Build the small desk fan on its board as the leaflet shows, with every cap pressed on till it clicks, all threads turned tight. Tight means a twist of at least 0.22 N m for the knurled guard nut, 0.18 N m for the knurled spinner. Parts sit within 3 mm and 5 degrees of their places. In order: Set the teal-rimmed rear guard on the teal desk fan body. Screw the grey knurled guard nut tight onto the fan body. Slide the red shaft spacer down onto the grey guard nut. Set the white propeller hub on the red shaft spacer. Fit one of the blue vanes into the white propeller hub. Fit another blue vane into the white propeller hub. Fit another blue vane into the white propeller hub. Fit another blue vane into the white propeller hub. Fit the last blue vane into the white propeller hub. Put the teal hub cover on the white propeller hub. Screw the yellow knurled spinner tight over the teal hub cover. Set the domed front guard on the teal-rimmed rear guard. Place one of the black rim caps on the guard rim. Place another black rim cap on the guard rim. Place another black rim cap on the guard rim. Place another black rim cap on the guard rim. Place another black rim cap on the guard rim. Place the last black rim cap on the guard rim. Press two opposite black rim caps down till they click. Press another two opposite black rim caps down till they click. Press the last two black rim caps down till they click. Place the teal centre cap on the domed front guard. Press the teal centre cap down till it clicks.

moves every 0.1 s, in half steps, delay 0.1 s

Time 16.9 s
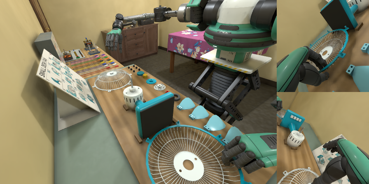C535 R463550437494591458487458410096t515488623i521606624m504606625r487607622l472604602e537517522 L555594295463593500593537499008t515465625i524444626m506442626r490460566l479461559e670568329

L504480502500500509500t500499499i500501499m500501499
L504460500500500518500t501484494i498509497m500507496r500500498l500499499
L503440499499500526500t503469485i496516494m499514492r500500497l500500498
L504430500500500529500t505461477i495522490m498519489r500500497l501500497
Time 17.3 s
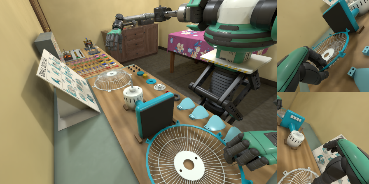C535 R463550437494591458487458410096t515488623i521606624m504606625r487607622l472604602e537517522 L555590295457590500590543499000t515461624i524446625m506446625r490460566l479461559e671568331

L504420502500500529500t506463478i496521489r500500497l501500497
L503414499501500527500i496523488m498519488r500500497
L501402498500500520500r500500497l500500498
L500390500501500512500t506465479m498520487r500500497l500500498
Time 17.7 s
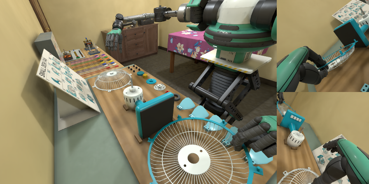C535 R463550437494591458487458410096t515488623i521606624m504606625r487607622l472604602e537517522 L556574295440580500580560499000t515458623i523447626m507446625r490460562l479461556e673570335

L498384504501500507500
L497382507499500506500r500499497l500499498
L491386520499500506500
L481394535500500509500
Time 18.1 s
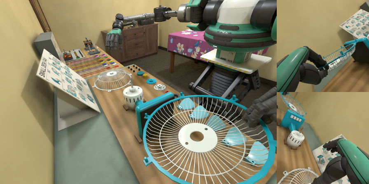C535 R463550437494591458487458410096t515488623i521606624m504606625r487607622l472604602e537517522 L555551296436577500577564499000t515458623i524447626m506446625r491460559l479460553e671566328

L469410556500500509500r499499499l500499499
L459428574500500509500
L451454590500500509500
L448474597500500509500r500499499l500499499
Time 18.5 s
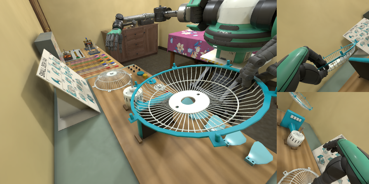C535 R463550437494591458487458410096t515488623i521606624m504606625r487607622l472604602e537517522 L549532307432574500574568499000t515458623i524447625m506445625r490459557l478459552e668560320

L446488601
L444496602501502507500
L444500602501502507500
L443500603501500507500e405548519
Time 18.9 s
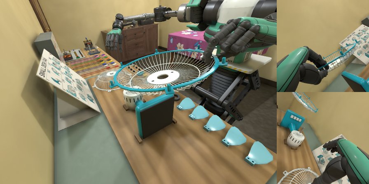C535 R463550437494591459487458410096t515488623i521606624m504606625r487607622l472604602e537517522 L538529327429571500571571499000t514458623i524447625m506445625r490458556l478458551e658559315

L443500603501500507500t507465480m499521487r500499499e395554535
L444500604498500508500
L446506601499500506500
L448510597499500506500
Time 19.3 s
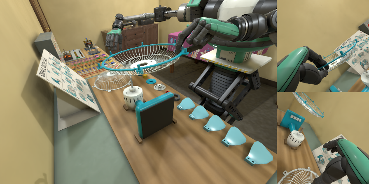C535 R463550437494591459487458410096t515488623i521606624m504606625r487607622l472604602e537517522 L526529348427568500568573499000t515458623i524447625m506445625r490457556l478458551e638569320

L455526587501500507500
L463542575
L474560556500502504500
L482568538
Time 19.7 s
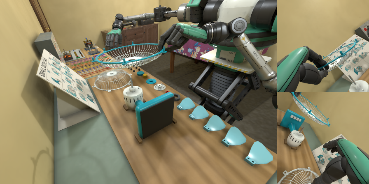C535 R463550437494591458487458410096t515488623i521606624m504606625r487607622l472604602e537517522 L517533364425566500566575500000t515458623i524447625m506446625r490457556l478458551e625577333

L492564518i494524487
L497550507
L499528502
L500508500501500503500
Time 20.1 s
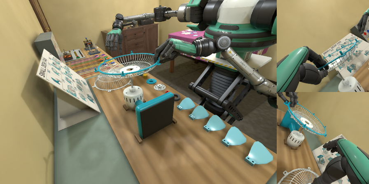C535 R463550437494591458487458410096t515488623i521606624m504606625r487607622l472604602e537517522 L514546371424565501565576499000t515458623i523447625m506446625r490457556l478458551e631581339

hold
hold
hold
Lt507466481
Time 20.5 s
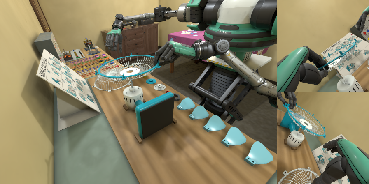C535 R463550437494591458487458410096t515488623i521606624m504606625r487607622l472604602e537517522 L513548371423564501564577499000t515458623i523447625m506446625r490457556l478458551e632581340

hold
hold
hold
L503518499499496502500
L503540499499492502500
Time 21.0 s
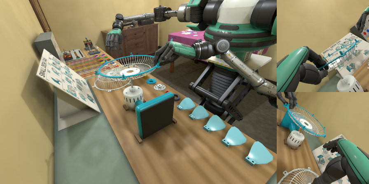C535 R463550437494591458487458410096t515488623i521606624m504606625r487607622l472604602e537517522 L513548371423564501564577499000t515458623i523447625m506446625r490457556l478458551e632581340

L504558502
L502558501
L502554501
L501544498
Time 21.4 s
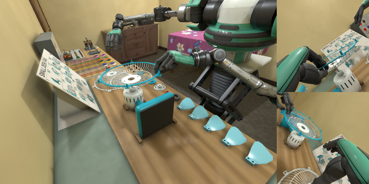C535 R463550437494591458487458410096t515488623i521606624m504606625r487607622l472604602e537517522 L514557371423564498564577501000t515459623i523447625m506446625r490457556l478458551e638584345

L501526498
hold
hold
Li494525486m499521486
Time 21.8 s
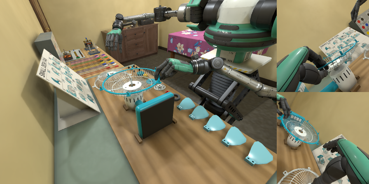C535 R463550437494591458487458410096t515488623i521606624m504606625r487607622l472604602e537517522 L514564371423564498564577501000t515459623i523447625m506446625r490457556l478458551e641585347

L502500501
L499504502
L497510505
L498514504e502502505
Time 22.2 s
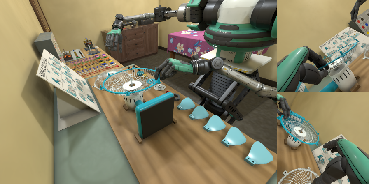C535 R463550437494591458487458410096t515488623i521606624m504606625r487607622l472604602e537517522 L514565371423564498564577501000t515459623i524448625m506446625r490457556l478458551e641585347

L501516503e505502503
L504512497e508500502
L504508495e508500502
L502508496e507500503
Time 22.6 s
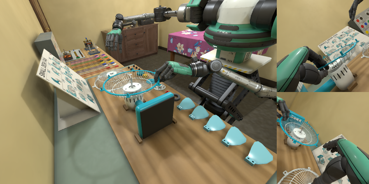C535 R463550437494591458487458410096t515488623i521606624m504606625r487607622l472604602e537517522 L514568372423564498564577501000t515459623i524448625m506446625r490457556l478458551e642585348

L500514500500498500500e506502507
L500522500e508502511
L503526499t507466481e513502510
L504518497e510502507
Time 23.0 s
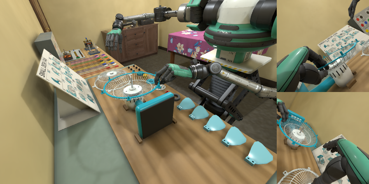C535 R463550437494591458487458410096t515488623i521606624m504606625r487607622l472604602e537517522 L514571371423564497564577502000t515459623i524448625m506446625r490457556l478458551e644585349

Le505500504
hold
hold
hold
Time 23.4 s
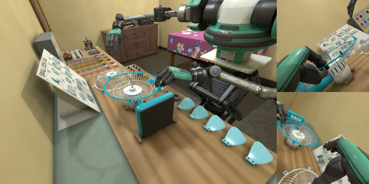C535 R463550437494591458487458410096t515488623i521606624m504606625r487607622l472604602e537517522 L514573371423564497564577502000t515459623i524448625m506446625r490457556l478458551e645585350

hold
L500500500
hold
Lt507467482i493525485
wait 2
Lt503482493i497513494m499511494
L499496502t500499500i500499500m500500501
Lt500501500m500499500
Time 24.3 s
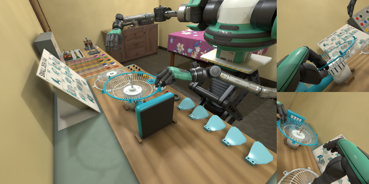C535 R463550437494591458487458410096t515488623i521606624m504606625r487607622l472604602e537517522 L514574371423564497564577502000t516460624i524448625m506446625r490457556l478458551e645585350

Li499499500m501498500
Lt500501500i499499500m500498499
Lt500502499i500498499m500498499
Lt500509500i501490500m500492499r500500503l501502502
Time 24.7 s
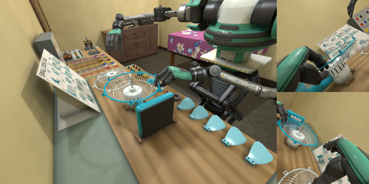C535 R463550437494591458487458410096t515488623i521606624m504606625r487607622l472604602e537517522 L514573371423564497564577502003t516462624i524445626m506443626r490457556l478458551e645586350

Lt500515500i500483499m500488500r500501503l500501503
Lt500511501i499488500r500502507l501502506
L507494499500498496500t500502500i499499500m500499500r500501504l500501504
L520484500501492485500t500503500i500499500m500497500
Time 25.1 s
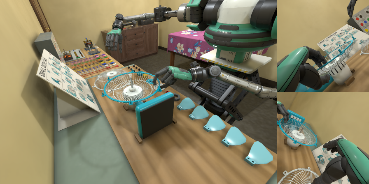C535 R463550437494591458487458410096t515488623i521606624m504606625r487607622l472604602e537517522 L514573371423564497564577502028t515474624i524430625m506432625r490459560l478460554e645586350

L537472506503484470500t500509500i500493500m500491500r500500502l500500502e486506516
L558462514506474454500t499515500i500486500m500485500e463514547
L571470522511468439500t500517500i500483500m500483500r500500502e435514558
L573506532514464432500t500515500i500486500m500486500r500500502l501500501e413504534
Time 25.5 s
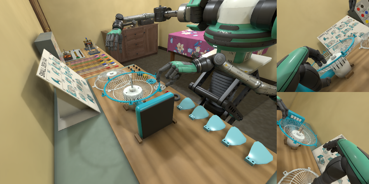C535 R463550437494591458487458410096t515488623i521606624m504606625r487607622l472604602e537517522 L519570371434574493574567508038t515479624i524427625m506426625r490459563l478461558e642587353

L561546535519462432500e412494514
L538574522521462437500l500500501e431494525
L515576509521468446500r500501501e452496541
L505562504516478461500
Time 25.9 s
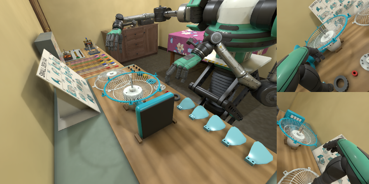C535 R463550437494591458487458410096t515488623i521606624m504606625r487607622l472604602e537517522 L535577377481598493590521539071t515496624i524411625m506410625r490459565l479461559e627587359

L499536502510488478500
L500516500
L501504498501498498500
hold
